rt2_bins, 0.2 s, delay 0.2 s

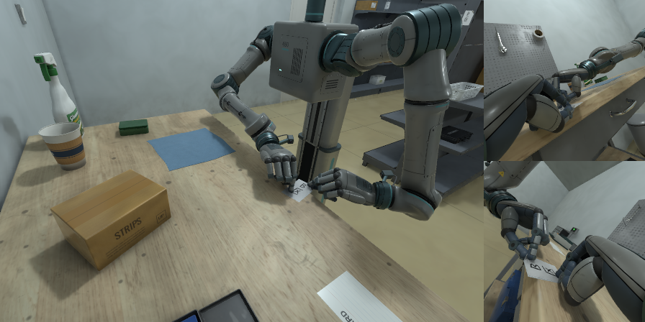R 401 364 10, 17 62 -77, 22 74 64, 0, tips 22 45 80, 21 42 116, 6 36 87, -9 31 78, -19 32 71. L 330 380 0, 43 -67 -61, -60 29 -75, 0, tips 22 -49 117, 21 -60 122, 6 -36 86, -9 -31 78, -20 -32 71. Camera 754 708 383, -45 -73 -52, -86 51 3

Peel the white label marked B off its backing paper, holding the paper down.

0 128 128 128 128 128 128 255 128 128 128 129 128 128 128 128 128 128 128 128 128 128 128 128 128 129 128 128 128 255 128 128 128 128 128 128 128 128 128 128 128 128 128 128 128
